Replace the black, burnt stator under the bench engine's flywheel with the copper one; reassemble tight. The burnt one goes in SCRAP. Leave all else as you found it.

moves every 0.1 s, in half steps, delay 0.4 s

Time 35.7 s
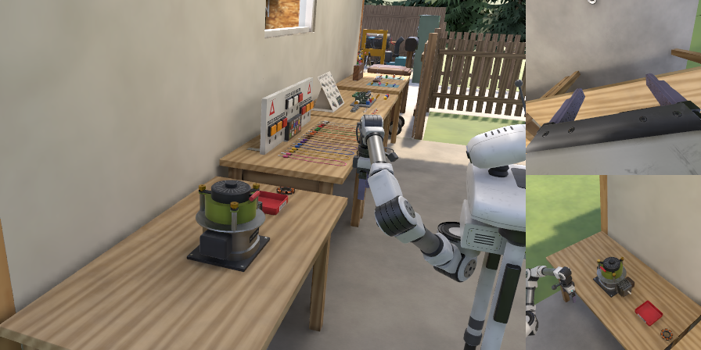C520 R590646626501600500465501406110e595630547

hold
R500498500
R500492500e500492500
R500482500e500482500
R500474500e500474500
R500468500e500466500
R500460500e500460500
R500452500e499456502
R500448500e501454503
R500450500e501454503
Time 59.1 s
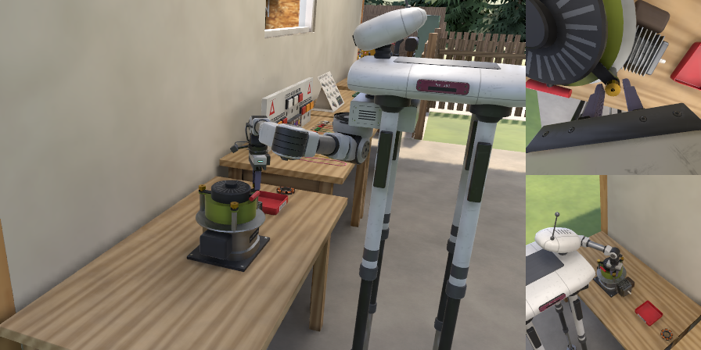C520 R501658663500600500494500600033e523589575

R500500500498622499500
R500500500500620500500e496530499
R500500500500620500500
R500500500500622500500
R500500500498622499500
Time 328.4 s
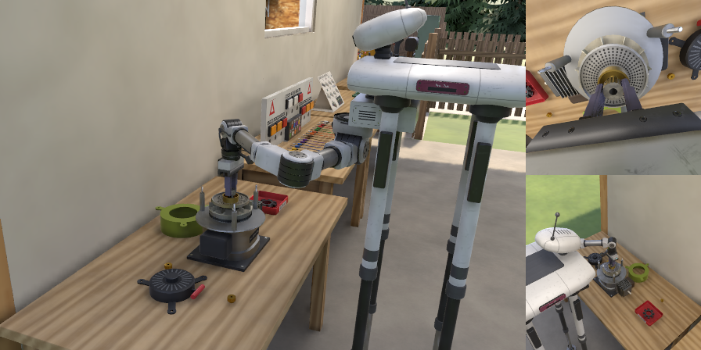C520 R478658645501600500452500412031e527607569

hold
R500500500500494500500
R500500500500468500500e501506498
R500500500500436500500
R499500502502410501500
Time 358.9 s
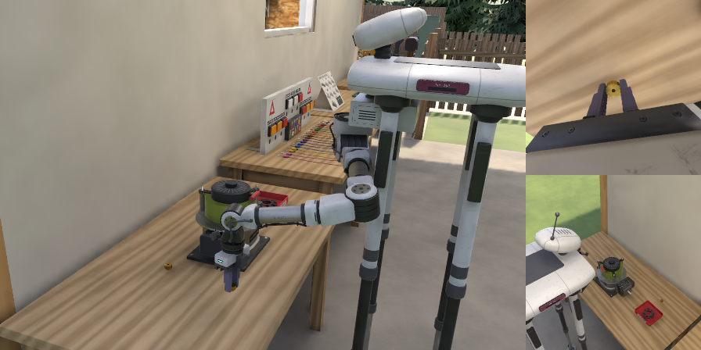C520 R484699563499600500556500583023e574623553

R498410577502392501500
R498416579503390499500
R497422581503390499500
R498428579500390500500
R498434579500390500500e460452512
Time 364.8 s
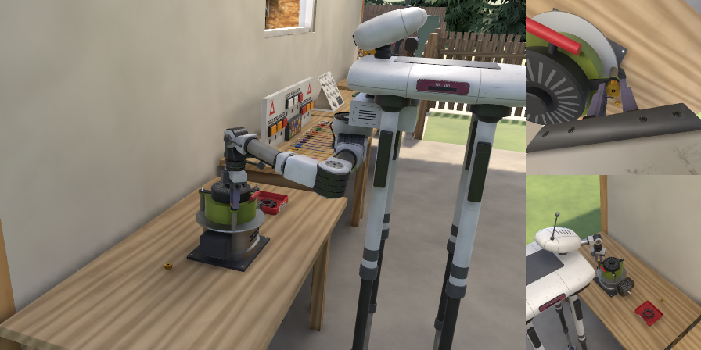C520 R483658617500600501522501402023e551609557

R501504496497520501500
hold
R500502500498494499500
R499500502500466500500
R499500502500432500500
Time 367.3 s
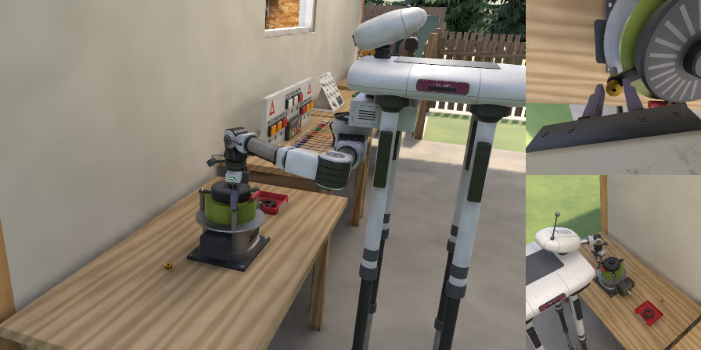C520 R483658617500600500499500600033e552603557

R500498500502378501500
R500498500502382501500
R500500500500394500500e502486501
R500500500500412500479
R500500500500448500500
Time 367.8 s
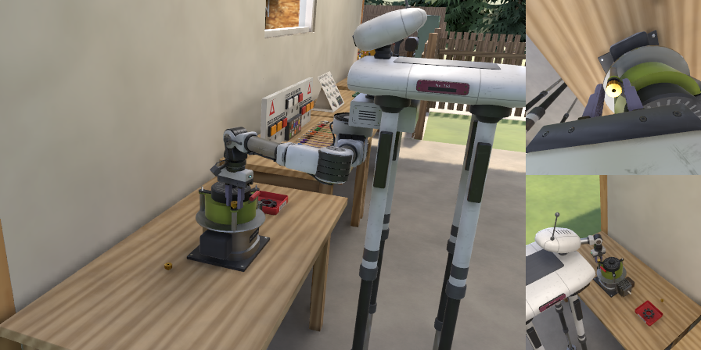C520 R483658617500600500410500543033e552599557

hold
R500500500500498500500
hold
hold
hold
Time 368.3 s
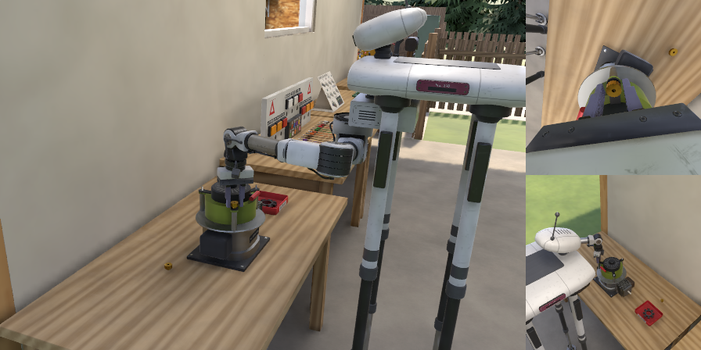C520 R483658617500600500404500471025e552595558

hold
R500500500500534500500
R500500500500572500500
R500500500500598500500
R502500501498612499500
R502500501498620499500e496520499
R502500501498622499500
R502500501498622499500
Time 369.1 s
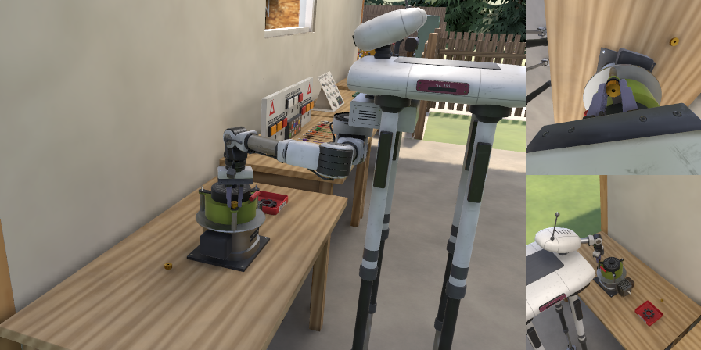C520 R483658617500600500400500495023e552596557

R502500501498622499500
R503500499498622499500
R503500499498622499500
R503500499498622499500
R503500499498622499500e496518501
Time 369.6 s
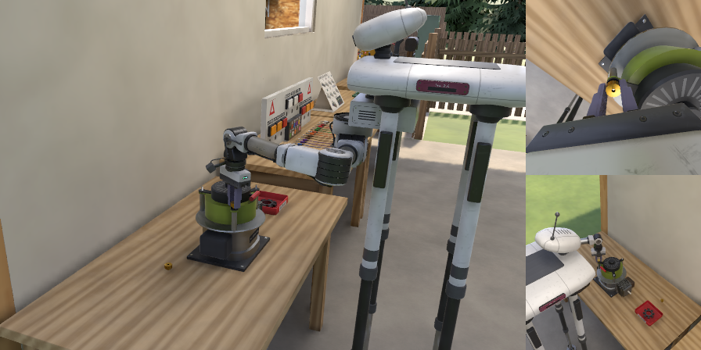C520 R482658617500600500448499585023e552600557

R503500499497622501500
R503500499497622501500
R503500497496622501500
R501500496497620501500
R501500496497620501500
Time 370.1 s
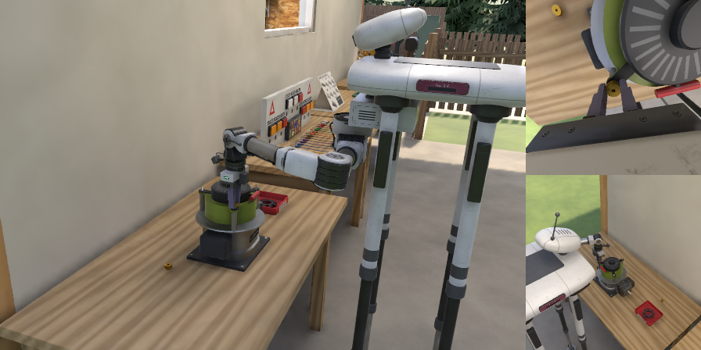C520 R482658617500600501553499585023e551604557

R501500496497622501500
R501500496497622501500
R501500496497622501500
R501500496497622501500
R499500497497622501500
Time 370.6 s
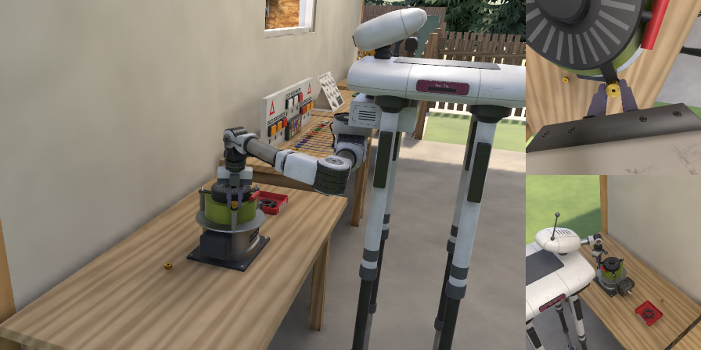C520 R483658617500600501600500491023e551607557

R499500497497622501500e498510499
R499500497497618501500
R499500497497606501500
R499500497497588501510
R499500497497552501500
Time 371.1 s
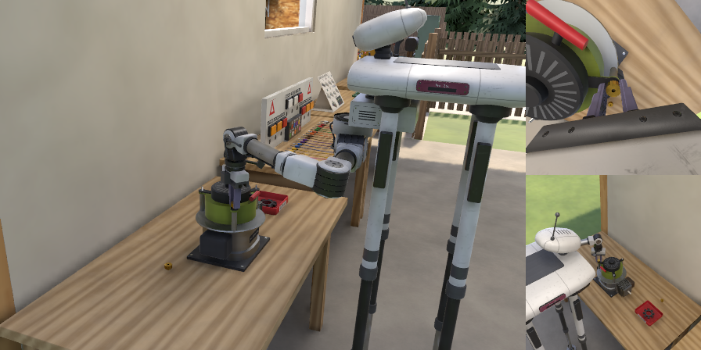C520 R483658617501600501536500407023e551609557

hold
hold
R501500498499500502500
hold
R500500500
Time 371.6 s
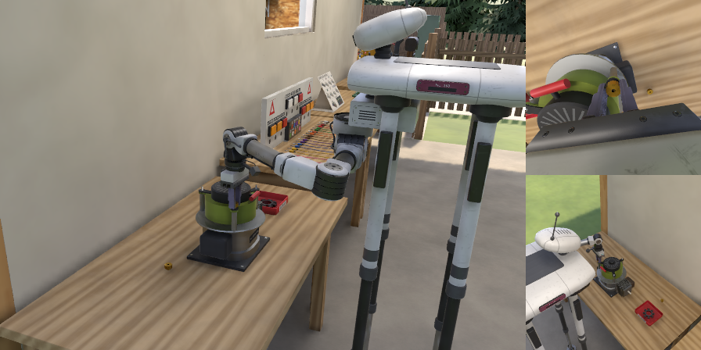C520 R483658617501600501454501411023e550611557

hold
R499500502498494499500
R500500500500466500500
R500500500500432500500e497502501
R500500500500404500500
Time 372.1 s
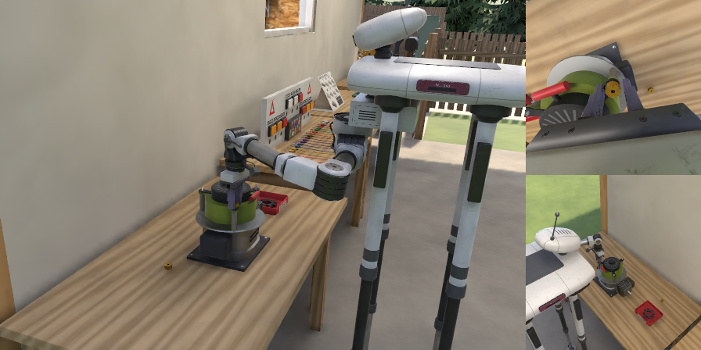C520 R483658617500600501453501412033e551611557

R500500500500386500500
R500500500501380503500
R500500500501378503500
R500500500502378501500e503496499
R500500500502378501500
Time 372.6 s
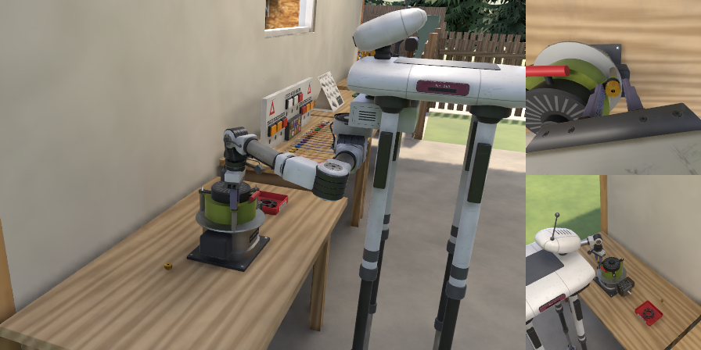C520 R483658617500600500495500400033e550610557

R500500500502378501500
R500500500500378500500
R500500500500378500500e497494501
R500500500502380501500
R500500500502380501500
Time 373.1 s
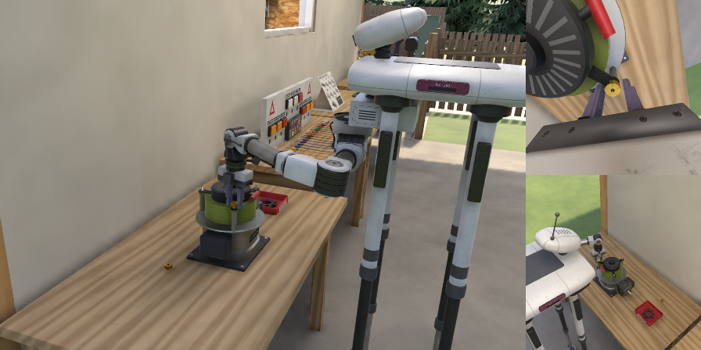C520 R483658617500600500587500450033e551608557

R500500500502378501500
R499500502502378501500
R500500500500378500500e500494500
R500500500500378500500
R500500500502378501500
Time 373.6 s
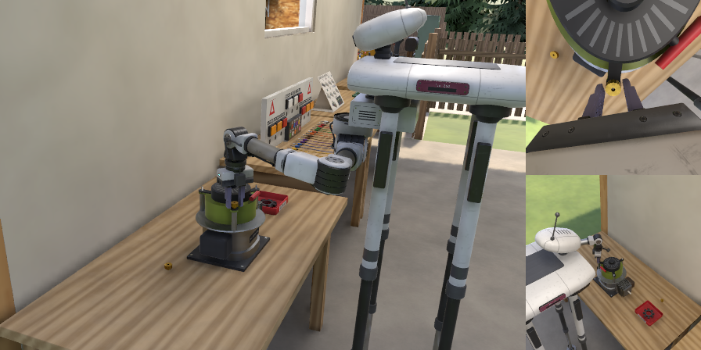C520 R483658617500600500583500555033e551606557

R500500500502378501500
R500500500500380500500
R500500500500380500500
R500500500500378500500e499488502
R500500500500378500500
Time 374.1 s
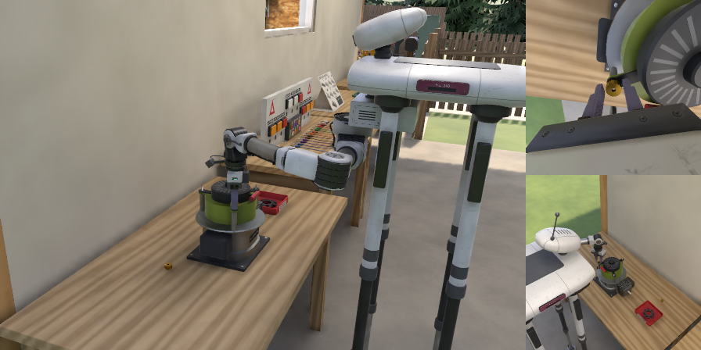C520 R483658617500600500487500599033e552603557

R500500500500380500500
R500500500499394502500
R500500500500412500479
R500500500500448500500
R500500500502480501500
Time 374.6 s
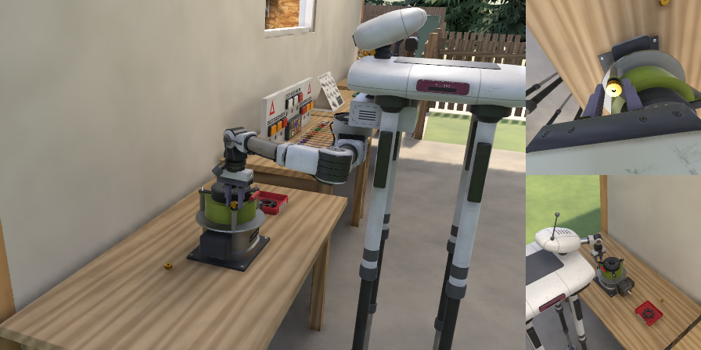C520 R483658617500600500406500533033e552598557

hold
hold
hold
R500500500500536500500e501514496
R500500500500572500500
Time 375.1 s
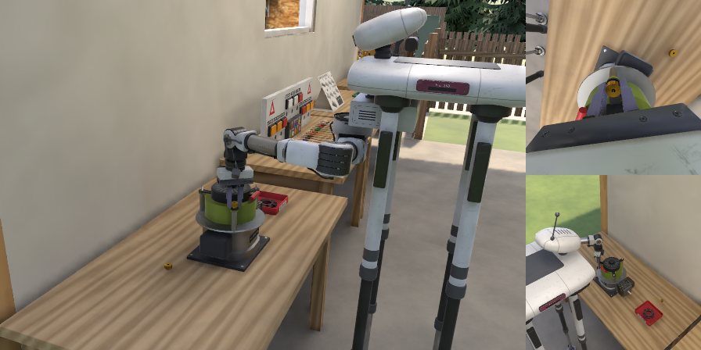C520 R483658617500600500404500470024e552595558

R500500500500598500500
R502500501498612499500
R502500501498620499500
R502500501498622499500
R502500501498622499500e499522497
